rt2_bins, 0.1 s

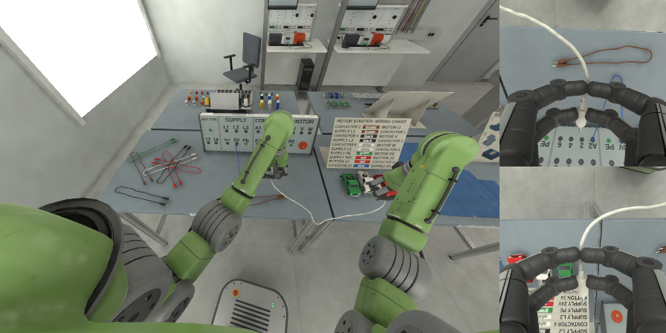R 522 -369 1121, 9 0 -100, -22 98 -2, 0, tips 19 -9 130, 18 5 128, -18 10 131, -18 -12 131. L 514 30 1123, 10 0 -100, -22 98 -2, 0, tips 18 11 129, 18 -3 131, -18 -11 133, -18 10 132. Base. Head 14 50. Camera 101 14 1653, 62 16 -77, 25 -97 0

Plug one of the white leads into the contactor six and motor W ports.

0 128 129 128 128 128 128 255 128 128 128 128 128 128 128 128 128 128 128 128 128 129 128 128 128 128 255 128 128 128 128 128 128 128 128 128 128 128 128 138 130 128 128 128
